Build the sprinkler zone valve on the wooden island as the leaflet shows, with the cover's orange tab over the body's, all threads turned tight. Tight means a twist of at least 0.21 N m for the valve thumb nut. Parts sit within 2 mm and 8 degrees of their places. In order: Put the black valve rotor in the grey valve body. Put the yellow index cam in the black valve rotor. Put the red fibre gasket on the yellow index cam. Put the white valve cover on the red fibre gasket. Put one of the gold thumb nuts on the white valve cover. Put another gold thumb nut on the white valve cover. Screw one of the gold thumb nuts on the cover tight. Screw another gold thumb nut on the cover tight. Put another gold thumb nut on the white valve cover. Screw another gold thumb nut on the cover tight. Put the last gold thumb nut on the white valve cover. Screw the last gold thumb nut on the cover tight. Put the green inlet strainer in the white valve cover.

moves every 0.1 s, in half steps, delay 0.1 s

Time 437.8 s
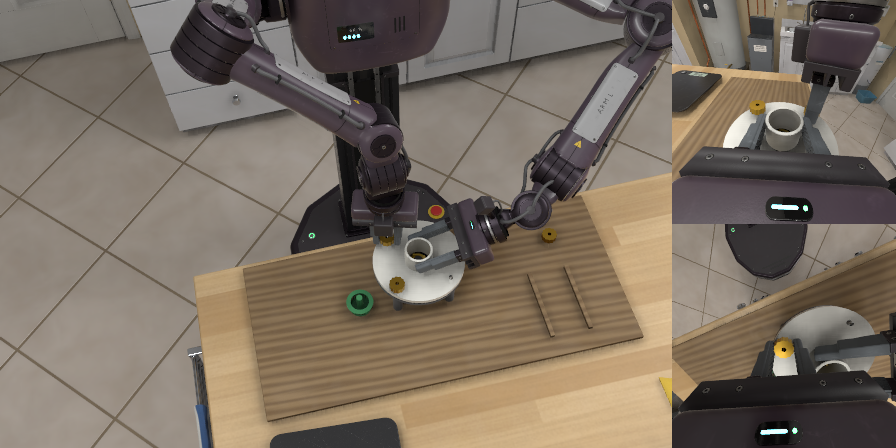C558 R499816442500600501599500489027e442697455 L510812432407534484483500598050e612745498

R498498502500550500500
R498498502500594500500
R498498500500612500500
R498498500500614500500
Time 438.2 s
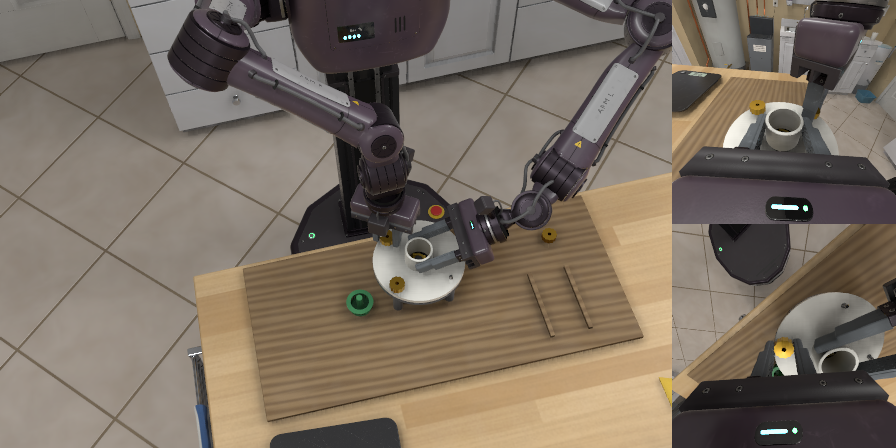C558 R499816442500600500588500453027e440700454 L511812432407534484483500599050e612745498

R498498502500616500500
R498498502500616500500
R498498500500616500500
R498498500500616500500e491528491
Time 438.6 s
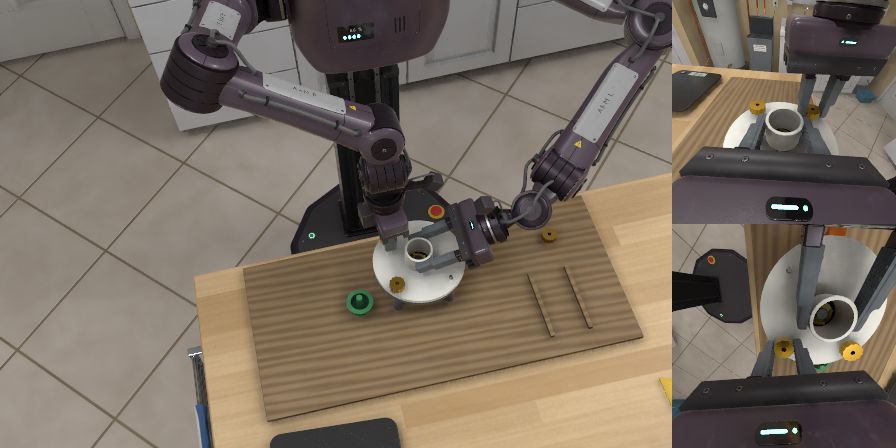C558 R499816442500600500508500400027e434709450 L511812432407534484483500599050e612745498

R498498502500616500500
R498498502500616500500
R498498502500616500500
R498498502500616500500e493524493
